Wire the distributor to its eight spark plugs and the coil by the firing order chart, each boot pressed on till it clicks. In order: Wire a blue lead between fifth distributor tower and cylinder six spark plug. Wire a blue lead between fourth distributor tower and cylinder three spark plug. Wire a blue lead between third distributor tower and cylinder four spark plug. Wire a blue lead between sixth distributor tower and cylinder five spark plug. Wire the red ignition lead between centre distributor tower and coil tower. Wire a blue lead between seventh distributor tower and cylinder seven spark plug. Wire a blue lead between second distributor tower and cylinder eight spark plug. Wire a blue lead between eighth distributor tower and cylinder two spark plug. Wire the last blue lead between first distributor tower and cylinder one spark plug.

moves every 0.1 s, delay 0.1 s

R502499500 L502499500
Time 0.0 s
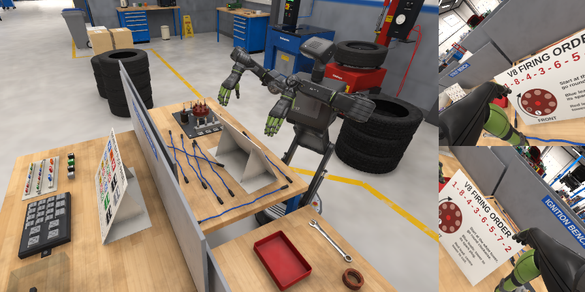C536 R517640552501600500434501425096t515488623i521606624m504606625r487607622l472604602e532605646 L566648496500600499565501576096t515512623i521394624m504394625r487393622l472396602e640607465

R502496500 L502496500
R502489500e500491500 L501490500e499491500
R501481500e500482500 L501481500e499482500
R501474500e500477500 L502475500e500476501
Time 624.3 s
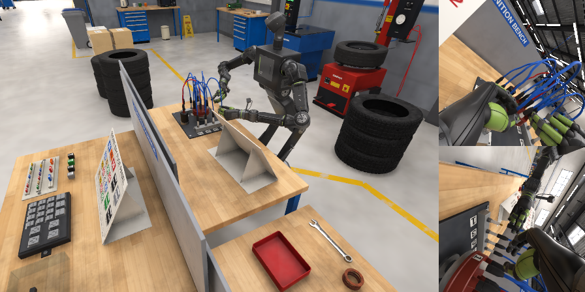C536 R491679633425542449558503418018t515530624i524563625m507563625r490540566l479539559e511660751 L504678609445504583583498555008t515465624i523443625m506440626r490457556l478458551e621673555

L500502502
hold
hold
hold
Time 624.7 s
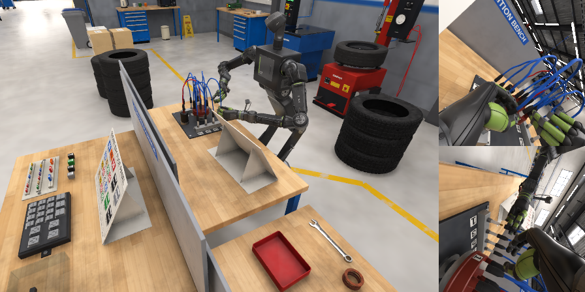C536 R491679633425542449558503418018t515530624i524563625m507563625r490540566l479539559e511660751 L503680610446503584584499554008t515465624i523443625m506440626r490457556l478458551e620676558

L500500500499500499500
L500501499498500498500
L501502499
L501503500
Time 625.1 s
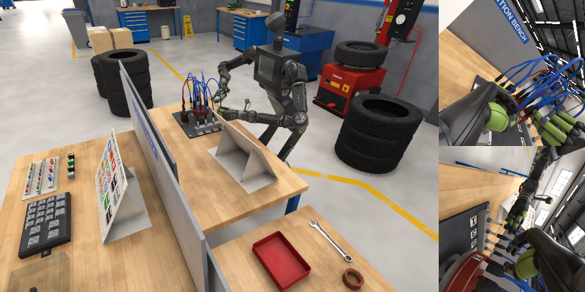C536 R491679633425542449558503418018t515530624i524563625m507563625r490540566l479539559e511660751 L503680610446506584584498554008t515465624i523443625m506440626r490457556l478458551e619674556

L501503501
L501503500
L501503500
R501499500 L501503500
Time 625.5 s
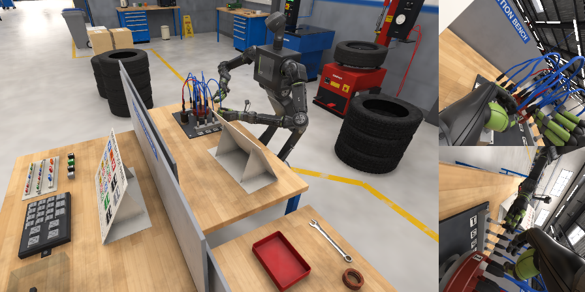C536 R491679633425542449558503418018t515530624i524563625m507563625r490540566l479539559e511660751 L503682610446506584584498554008t515465624i523443625m506440626r490457556l478458551e620675557

L501503501
L501504501
hold
hold
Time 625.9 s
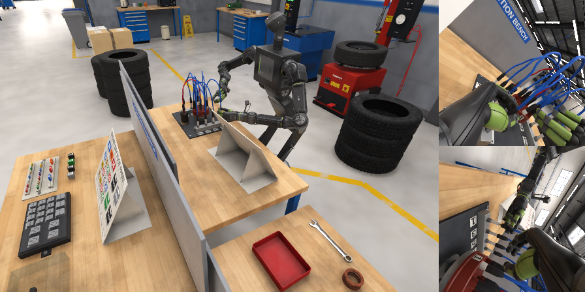C536 R491679633425542449558503418018t515530624i524563625m507563625r490540566l479539559e511660751 L503683610446505584584499554008t516465624i524443625m506440626r490457556l478458551e620676558

hold
hold
hold
Lt503471487i497514495m499515493
Lt504464481i496518492m499519490
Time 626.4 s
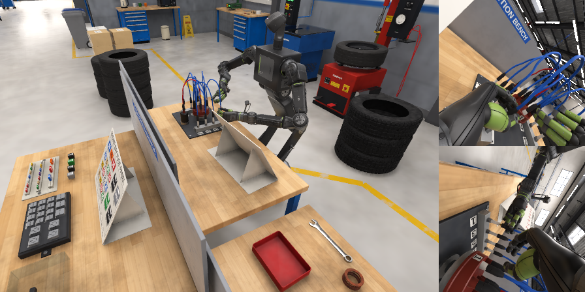C536 R491679633425542449558503418018t515530624i524563625m507563625r490540566l479539559e511660751 L503683610446505584584499554008t516465624i524443625m506440626r490457556l478458551e620676558

L502504501t504463481i496519492m499520490
L502506501t504464481
L502508501
L503509502
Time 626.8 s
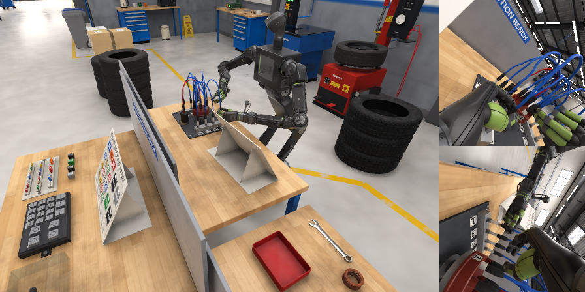C536 R491679633425542449558503418018t515530624i524563625m507563625r490540566l479539559e511660751 L503683610446505584584499554007t516463624i520442625m506440626r490457556l478458551e620677559

L504510503
L504511503
L504511503500500498500
hold
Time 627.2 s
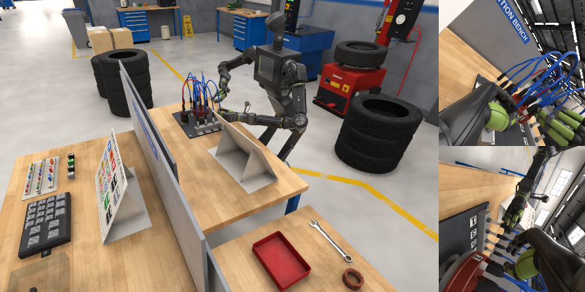C536 R491679633425542449558503418018t515530624i524563625m507563625r490540566l479539559e511660751 L503684610445505584584500555006t518461623i520441626m505440626r490457556l478458551e621679561

hold
hold
L505509504499501500500t502465481i500523490m500521489
L506509504497501502500t502465480
